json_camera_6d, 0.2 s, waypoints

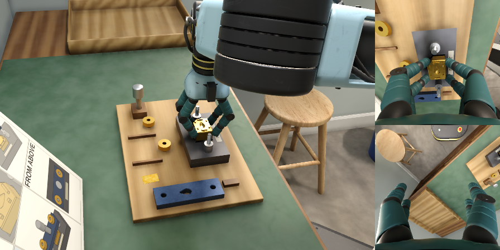R 129 -412 869, -4 78 63, -47 54 -70, 112, tips 19 -66 131, 19 66 131, -19 66 131, -19 -66 131. L 32 1 752, -4 79 61, 99 -6 15, 24, tips 19 20 130, 19 -21 130, -19 -22 131, -19 23 130. Camera 1334, 4 -78 -63
{"right": {"position": [0.129, -0.412, 0.869], "rotation": [0.880, 0.325, -0.346, -0.473, 0.538, -0.698], "gripper": 0.112, "thumb": [0.019, -0.066, 0.131], "index": [0.019, 0.066, 0.131], "middle": [-0.019, 0.066, 0.131], "ring": [-0.019, -0.066, 0.131]}, "left": {"position": [0.032, 0.001, 0.752], "rotation": [-0.151, -0.613, 0.775, 0.988, -0.059, 0.146], "gripper": 0.024, "thumb": [0.019, 0.020, 0.130], "index": [0.019, -0.021, 0.130], "middle": [-0.019, -0.022, 0.131], "ring": [-0.019, 0.023, 0.130]}}

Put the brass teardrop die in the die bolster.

{"right": {"position": [0.129, -0.412, 0.869], "rotation": [0.880, 0.326, -0.347, -0.474, 0.537, -0.698], "gripper": 0.112, "thumb": [0.019, -0.066, 0.131], "index": [0.019, 0.066, 0.131], "middle": [-0.019, 0.066, 0.131], "ring": [-0.019, -0.066, 0.131]}, "left": {"position": [0.031, 0.010, 0.759], "rotation": [-0.151, -0.609, 0.779, 0.988, -0.059, 0.145], "gripper": 0.010, "thumb": [0.019, 0.009, 0.126], "index": [0.019, -0.003, 0.123], "middle": [-0.019, -0.003, 0.123], "ring": [-0.019, 0.003, 0.123]}}
